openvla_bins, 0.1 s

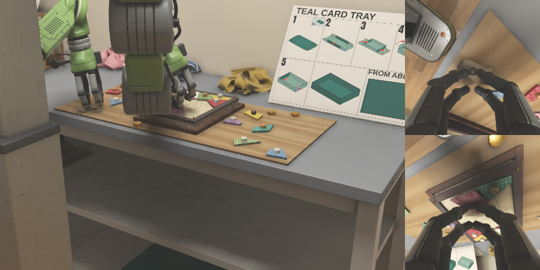R -53 -93 1359, 28 82 50, -58 -28 77, 10, tips 18 -13 147, 18 13 147, -18 7 146, -18 -7 146. L -303 -94 1460, 15 92 37, -8 -36 93, 12, tips 19 14 147, 18 -14 147, -18 -12 147, -18 12 147. Base. Camera 476, 0 -93 -37

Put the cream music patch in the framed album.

128 128 128 128 128 128 0 128 128 128 128 128 128 128 128 128 128 128 128 128 129 128 128 128 128 21 129 128 128 128 125 128 128 129 128 128 127 128 128 128 128
